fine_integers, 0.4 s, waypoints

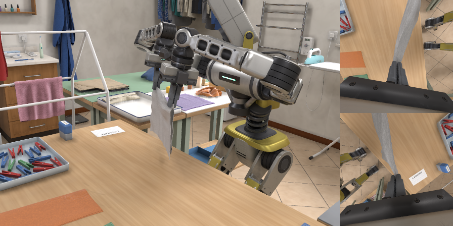R 382 -104 251, 19 0 -98, 94 -29 18, 2. L 445 101 251, 15 -10 -98, -94 29 -17, 2. Base. Camera 990 914 549, -52 -79 -32, -84 54 4
38187,-10446,25123,24327,17965,2295,246,44464,10134,25075,-18131,24802,-2609,237,0,0,0

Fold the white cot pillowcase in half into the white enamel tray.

38124,-10487,25162,24321,17947,2277,120,44461,10132,25075,-18142,24759,-2615,200,5,0,-2514
